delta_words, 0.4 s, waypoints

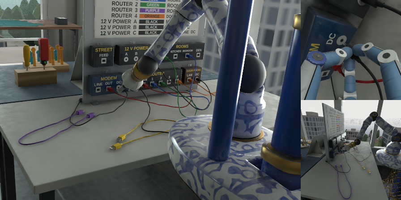R -85 431 1416, -38 60 71, 29 80 -52, 4, tips 0 -6 145, 11 5 146, -12 4 146. Base. Camera 1315, 2 32 95, 100 -7 0

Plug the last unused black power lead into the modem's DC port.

R up 1 away 2 ccw 1 open 4t500504498i473490482m530493480 B500500500
